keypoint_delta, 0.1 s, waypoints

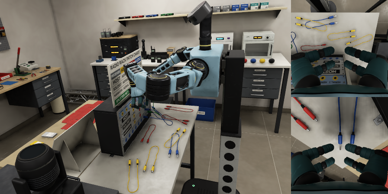R 2 736 1681, 0 100 0, -91 0 -41, 21, tips 19 -19 109, 19 19 109, -19 18 109, -19 -19 109. L -54 500 1048, 19 98 -7, -36 0 -93, 20, tips 19 18 109, 19 -18 109, -19 -18 109, -19 18 109. Base. Camera 1607, -3 38 92, 100 8 0

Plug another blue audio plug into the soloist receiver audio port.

R505528486505499502497500498t500499499i500501500m500500500r500500500 L500500500498500496502500504t500501500i500499500m500499500r500501500 B501500500
